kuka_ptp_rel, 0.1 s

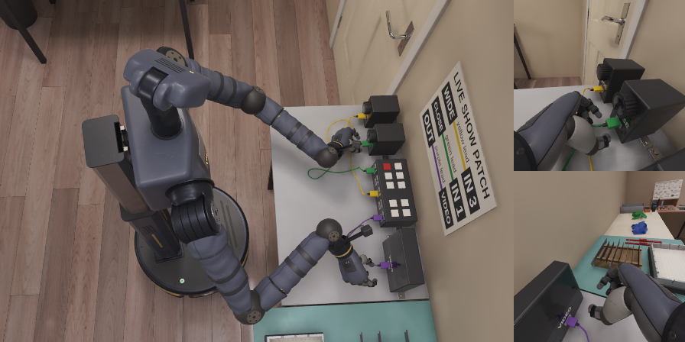R joints 16 42 -18 113 -7 -99 129, 543 -428 953, 66 -10 -75, -15 -99 1, 19, tips 15 23 125, 15 71 125, 7 44 74, -10 40 66, -22 39 60. L joints 49 -2 -69 56 -12 -84 154, 686 38 839, 70 -14 -70, -20 -98 -1, 20, tips 15 -22 124, 15 -71 125, 7 -44 74, -10 -40 66, -22 -39 60. Torso joints 734. Base. Camera 109 -556 2322, 12 36 -93, 97 -24 3

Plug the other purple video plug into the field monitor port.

R: PTP_REL {A1 -0.02, A2 0.00, A3 -0.01, A4 0.12, A5 -0.04, A6 -0.09, A7 0.01}
R: GRIP(19.3)
L: PTP_REL {A1 -0.59, A2 1.72, A3 0.26, A4 4.75, A5 -0.02, A6 -2.80, A7 -0.84}
L: GRIP(20.4)
